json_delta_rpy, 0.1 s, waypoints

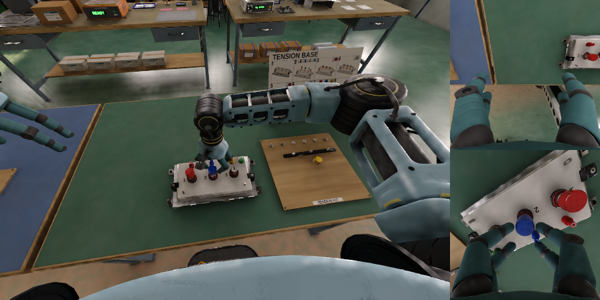R 407 -11 97, -1 0 -100, 47 88 0, 32, tips 18 -24 131, 19 24 131, -19 24 131, -19 -24 131. L 378 362 310, 0 0 -100, 0 -100 0, 112, tips 19 66 131, 19 -66 131, -19 -66 131, -19 66 131. Base. Camera 125 -8 570, 57 -8 -82, -13 -99 0

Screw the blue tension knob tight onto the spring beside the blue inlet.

{"right": {"position": {"x": -0.6, "y": -0.3, "z": -0.1}, "rotation": {"roll": -0.2, "pitch": -0.1, "yaw": -0.5}, "grip": 0.23, "thumb": {"thumb_x": 0.0, "thumb_y": 5.0, "thumb_z": 0.0}, "index": {"index_x": 0.0, "index_y": -5.0, "index_z": 0.0}, "middle": {"middle_x": 0.0, "middle_y": -5.0, "middle_z": 0.0}, "ring": {"ring_x": 0.0, "ring_y": 5.0, "ring_z": 0.0}}, "left": {"position": {"x": 0.1, "y": -0.2, "z": 0.0}, "rotation": {"roll": 0.1, "pitch": 0.0, "yaw": 0.0}}, "base": {"forward": -0.2, "left": -0.6, "turn_left": 0.0}}
